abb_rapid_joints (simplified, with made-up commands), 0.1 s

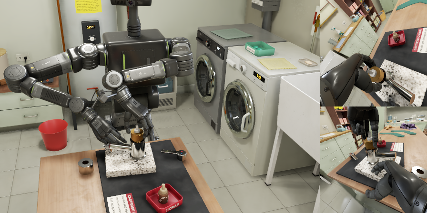R joints 65 77 -89 134 -143 24 -90, 365 -146 58, -3 67 -74, 100 9 4, 58, tips 15 10 124, 24 83 125, 6 83 125, -10 40 66, -21 39 60. L joints 101 -13 -95 69 72 -111 128, 480 -96 147, 0 0 -100, -62 -79 0, 57, tips 15 -10 125, 23 -82 126, 6 -82 126, -10 -40 66, -22 -39 59. Torso joints 274. Base. Camera 1572 -306 850, -85 24 -47, 27 96 0
T_ROB_R: MoveAbsJ [64.7,77.2,-88.5,134.2,-143.2,24.1,-89.8], v10, fine, tool0;
T_ROB_R: g_MoveTo 58.3;
T_ROB_R: Set_thumb [15.0,9.9,124.0];
T_ROB_R: Set_index [23.7,83.1,125.4];
T_ROB_R: Set_middle [6.3,83.5,125.4];
T_ROB_R: Set_ring [-9.9,40.3,65.7];
T_ROB_R: Set_little [-21.5,38.8,59.7];
T_ROB_L: MoveAbsJ [101.4,-13.0,-94.8,68.7,71.5,-111.0,128.4], v10, fine, tool0;
T_ROB_L: g_MoveTo 57.5;
T_ROB_L: Set_thumb [14.7,-9.7,124.7];
T_ROB_L: Set_index [23.3,-82.0,125.5];
T_ROB_L: Set_middle [6.4,-82.2,125.7];
T_ROB_L: Set_ring [-10.1,-39.8,65.8];
T_ROB_L: Set_little [-21.6,-38.5,59.2];
Set_torso [274.2];
Set_base [0.0,0.0,0.0];

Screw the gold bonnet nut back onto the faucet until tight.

T_ROB_R: MoveAbsJ [64.9,76.1,-89.5,133.2,-141.2,25.5,-90.6], v100, fine, tool0;
T_ROB_R: g_MoveTo 61.4;
T_ROB_R: Set_thumb [15.1,9.9,124.0];
T_ROB_R: Set_index [23.7,83.3,125.4];
T_ROB_R: Set_middle [0.4,89.8,128.3];
T_ROB_R: Set_ring [-10.0,40.3,65.5];
T_ROB_R: Set_little [-20.9,38.9,59.1];
T_ROB_L: MoveAbsJ [100.4,-15.3,-94.1,63.1,72.8,-114.1,132.4], v300, fine, tool0;
T_ROB_L: g_MoveTo 50.0;
T_ROB_L: Set_thumb [14.7,-13.1,124.8];
T_ROB_L: Set_index [23.3,-77.3,125.5];
T_ROB_L: Set_middle [6.4,-77.0,125.7];
T_ROB_L: Set_ring [-10.1,-39.9,65.9];
T_ROB_L: Set_little [-21.4,-38.5,59.3];
